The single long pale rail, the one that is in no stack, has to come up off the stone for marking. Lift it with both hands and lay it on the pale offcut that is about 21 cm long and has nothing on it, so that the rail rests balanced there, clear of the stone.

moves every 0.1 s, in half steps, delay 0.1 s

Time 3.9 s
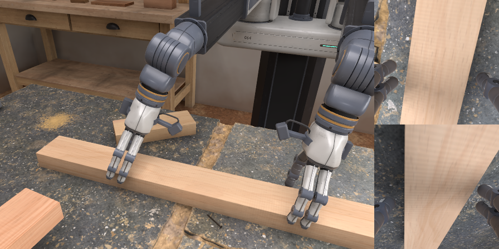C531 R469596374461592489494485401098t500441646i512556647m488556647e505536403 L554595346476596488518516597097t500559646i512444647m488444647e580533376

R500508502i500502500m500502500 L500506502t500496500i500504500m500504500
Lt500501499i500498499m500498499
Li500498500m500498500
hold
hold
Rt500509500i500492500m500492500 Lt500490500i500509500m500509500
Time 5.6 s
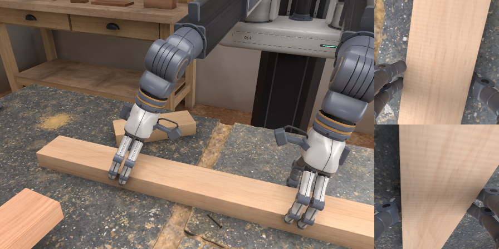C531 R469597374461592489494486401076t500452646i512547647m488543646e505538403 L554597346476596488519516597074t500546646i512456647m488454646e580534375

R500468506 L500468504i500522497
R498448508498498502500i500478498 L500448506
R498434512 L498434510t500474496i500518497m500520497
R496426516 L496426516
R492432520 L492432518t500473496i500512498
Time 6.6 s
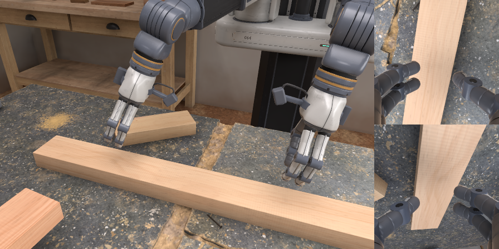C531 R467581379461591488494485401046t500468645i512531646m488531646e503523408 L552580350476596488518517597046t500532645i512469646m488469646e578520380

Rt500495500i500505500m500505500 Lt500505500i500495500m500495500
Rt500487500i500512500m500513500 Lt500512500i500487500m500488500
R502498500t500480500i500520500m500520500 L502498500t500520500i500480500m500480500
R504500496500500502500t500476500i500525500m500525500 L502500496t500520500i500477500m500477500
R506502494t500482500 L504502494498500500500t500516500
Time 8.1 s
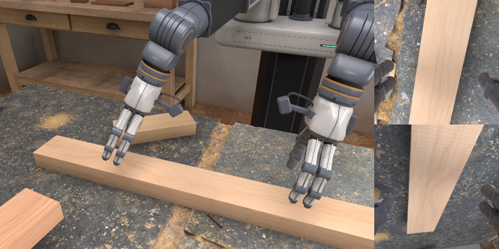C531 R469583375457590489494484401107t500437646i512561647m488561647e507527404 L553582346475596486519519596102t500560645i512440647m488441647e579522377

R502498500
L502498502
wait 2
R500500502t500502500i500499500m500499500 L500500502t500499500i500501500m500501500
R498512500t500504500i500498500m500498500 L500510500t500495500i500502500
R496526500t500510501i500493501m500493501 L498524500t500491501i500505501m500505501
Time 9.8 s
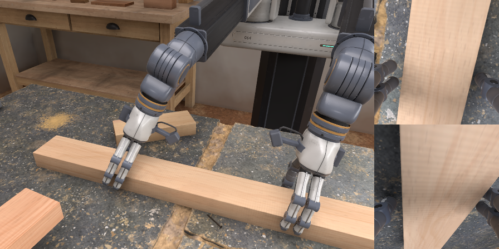C531 R467598374457590489493484401100t500441646i512558647m488558647e505540403 L552597345475596486519519596096t500557646i512443647m488444647e578535376

hold
Rt500510500i500492500m500492500 Lt500490500i500508500m500508500
Rt500513500i500488500m500488500 Lt500486500i500511500m500512500
Ri500488500m500488500 Li500512500m500512500
Ri500488500m500488500 Li500512500m500512500
Rt500492500i500501500m500488500 Lt500508500i500506500m500499500
Rt500497500i500497500m500498500 Lt500498500m500506500
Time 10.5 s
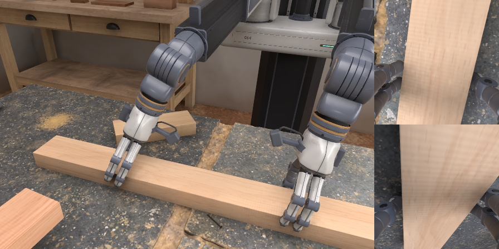C531 R467598374457590489493484401079t500450646i512549647m488545647e505540403 L552597345475596486519519596077t500548646i512455647m488453647e578535376

Rt500509500i500490500m500491500 Lt500486499i500511499m500513499
Rt500522499i500482499m500484498 Lt500476498i500519498m500520498
R502498504t500523498i500480499m500481498 Lt500479498
Rt500525496i500476497m500477496 Lt500476497i500523497m500524497
hold
hold
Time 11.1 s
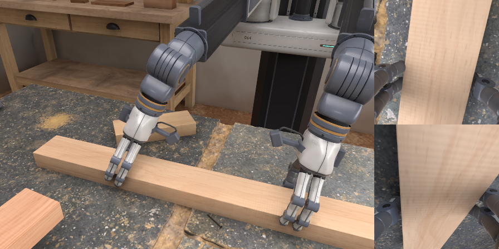C531 R467599374457590489493484401076t500451645i512546647m488542646e505540403 L552597345475596487519519596074t500547646i512457647m488455647e578535376

Rt500525497m500478497
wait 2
R502488504 L500488504
R502478506 L500478504
R500458506 L500458506
R500442508 L500440510t500474496i500520497m500521497
R496432514 L496430514
R494428520 L494428518
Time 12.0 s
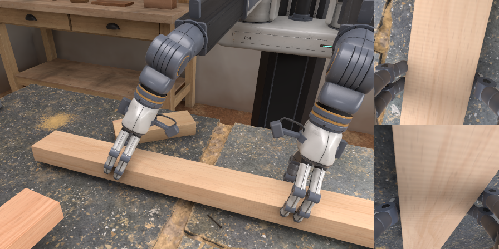C531 R467592375457590489492484402075t500451645i512545647m488541647e505532405 L552590346475596486519519596073t500548646i512459647m488457647e578527378

R492438522 L492440520
R494456518 L494456518
R496478512 L496476510
hold
hold
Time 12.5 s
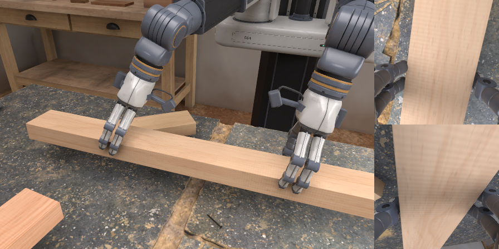C531 R465582378457590489492484402075t500451645i512545647m488541647e504525408 L550581350475596486519519596073t500548646i512459647m488457647e577520381

L502492502
hold
R500490508 L500490508
R496488518 L494488518
R486484536 L486486536500500500500
R476482554502498500500 L476482554
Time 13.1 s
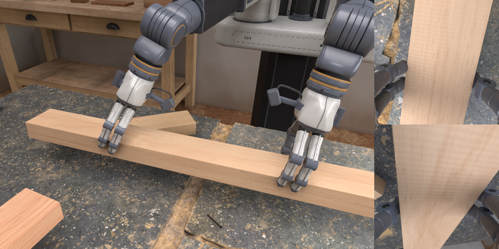C531 R464582380457590489492484402075t500451645i512545647m488541647e503525410 L549580352475596486519519596073t500548646i512459647m488457647e576520383

R469480570 L469480570502500500500
R465482580504496500500 L465482578
R463484584 L463484582502500498500
R461486584504498500500 L463486584502500498500
R461488584504498500500 L463488584504500500500
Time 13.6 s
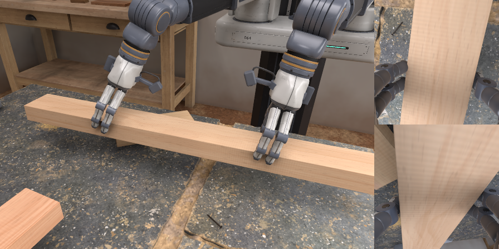C531 R455579398458590490493486401075t500451645i512546647m488541647e495522427 L540578369476596488520517597073t500548646i512459647m488457647e568518400

R461490586 L463492586
R461492584504496500500 L463494584502500500500
R463496582 L465498582502500498500
R465502576 L467502576
R469506572504498502500 L471508570502500500500
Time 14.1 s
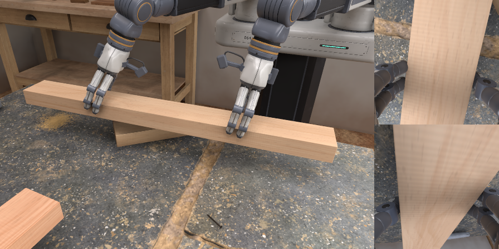C531 R446579417458591492493488401075t500451645i512546647m488541647e489522441 L531578388476597490519515597073t500548646i512459647m488457647e562518414

R473512562 L475514560
R480520548 L482522546
R488524534 L488526532
R494526518 L496526518
R500520510 L502522508500500500500
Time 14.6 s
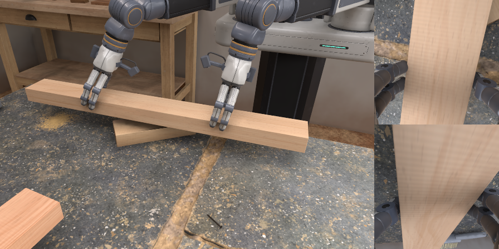C531 R439586431458590493493489401075t500451645i512545647m488541647e484528453 L524584403477597491519514597073t500548646i512459647m488457647e557524426

R502512504 L504514500
R502504502 L504506500
hold
hold
hold
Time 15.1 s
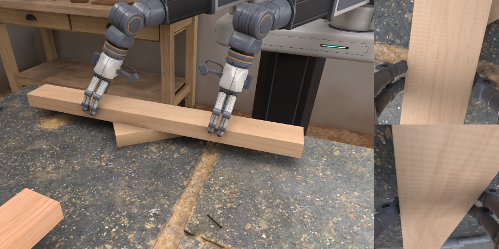C531 R439589432458590493493489401075t500451645i512545647m488541647e484531453 L524588403476597491519514597073t500548646i512459647m488457647e556526426

R502492502 L502492502
hold
hold
hold
L502492502
R504492502
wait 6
R502496502500500500500t500521498i500483498m500484497 L502496502t500478498i500515498m500516498
Rt500508500i500493500m500494500 Lt500492500i500506500m500506500
Rt500499500i500501500m500501500 Lt500501500i500499500m500499500
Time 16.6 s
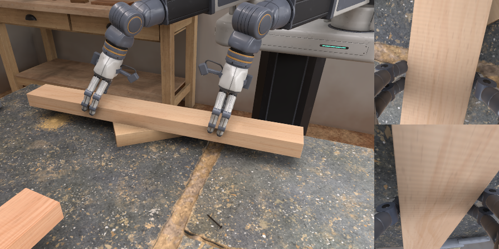C531 R439589432458590493492489401075t500451645i512545647m488541647e483531453 L524588403477597491519514597073t500548646i512459647m488457647e556526426

Rt500498500i500502500m500502500 Lt500502500i500498500m500498500
Rt500497500i500503500m500503500 Lt500503500i500497500m500497500
Rt500496500i500504500m500504500 Lt500504500i500496500m500496500
Rt500490500i500511500m500514500 Lt500510500i500487500m500489500
Rt500493500i500509500 Lt500506500
hold
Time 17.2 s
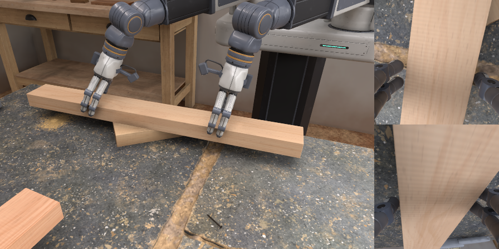C531 R439589432458590493493490401094t500442646i512555647m488552647e483530453 L524587403477597491519514597092t500557646i512449647m488448647e556526426

hold
Lt500499500
hold
R502494500
R502484502 L504486500
R502470502 L504472498
R502446504 L504446500
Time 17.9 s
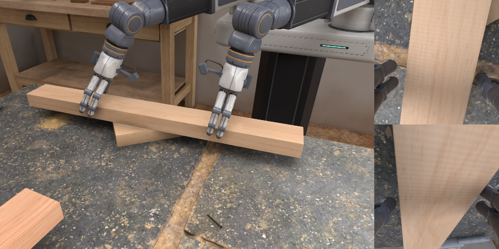C531 R439587432458590493493490401100t500440645i512558647m488558647e484528453 L524586403477597491519514597096t500557646i512444647m488444647e557524426

R504422506 L504422504
R506404510 L506404510
R506402514 L506402516
R506418516 L506418516
R506440516 L506440514
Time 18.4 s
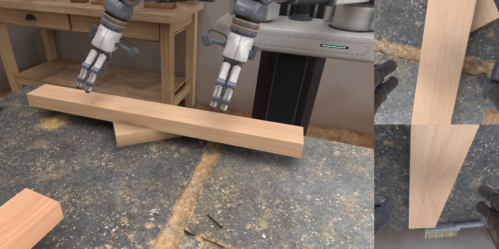C531 R440567434458590493493489401100t500440645i512558647m488558647e485512455 L525566405476597491519514597096t500557646i512443647m488444647e558507428

R504466510 L504466510
hold
L502496502
hold
hold
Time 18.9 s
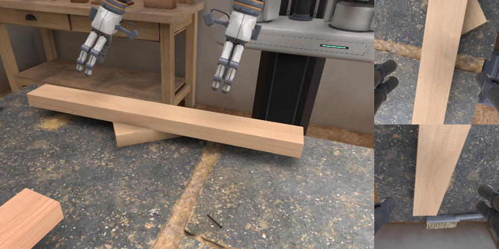C531 R440562435458591493493490401100t500440645i512558647m488558647e485508456 L525561407477597491519514597096t500557646i512443647m488444647e558504429

hold
hold
hold
R502496500
hold
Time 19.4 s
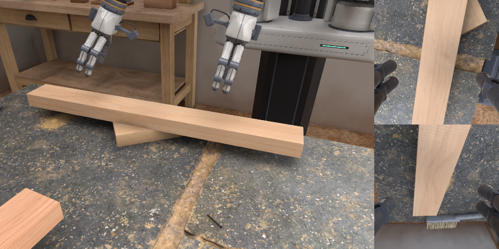C531 R441562435458590493493490401100t500440645i512558647m488558647e485508456 L525561407477597491519514597096t500557646i512443647m488444647e558504429

hold
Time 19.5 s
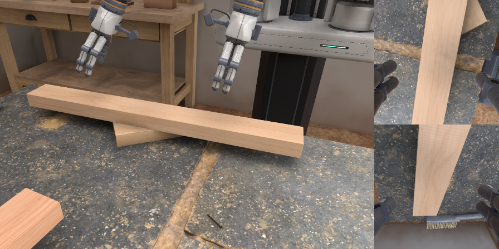C531 R441562435458591493493490401100t500440645i512558647m488558647e485508456 L525561407477597491519514597096t500557646i512443647m488444647e558504429

hold
hold
hold
hold
hold
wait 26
done
